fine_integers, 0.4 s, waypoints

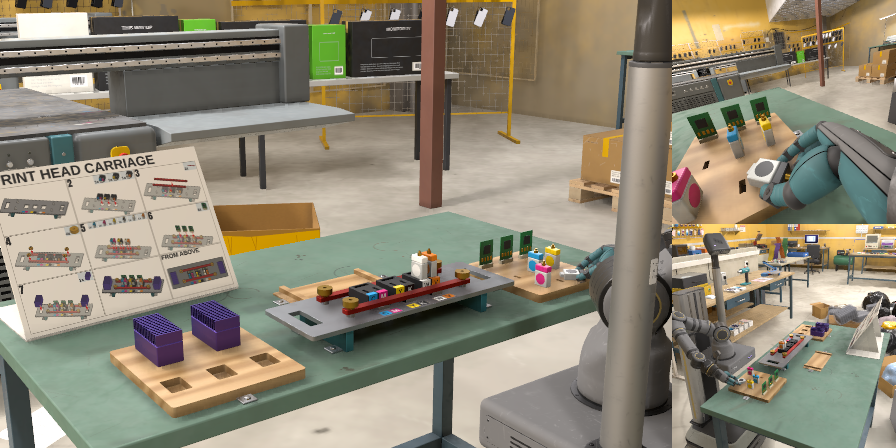R 376 -272 847, 54 62 -57, 75 -66 1, 17, tips 13 17 105, 13 57 106, 5 36 62. Base. Camera -693 1029 1390, 80 -54 -26, -56 -83 -1
37587,-27222,84678,-22660,-10350,-11881,1672,1308,1736,10477,1271,5690,10585,541,3648,6227,0,0,0

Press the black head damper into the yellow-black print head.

37706,-26841,86367,-22722,-10519,-11711,6,1518,4537,9542,1712,3017,9441,543,3652,5847,-16,2,0
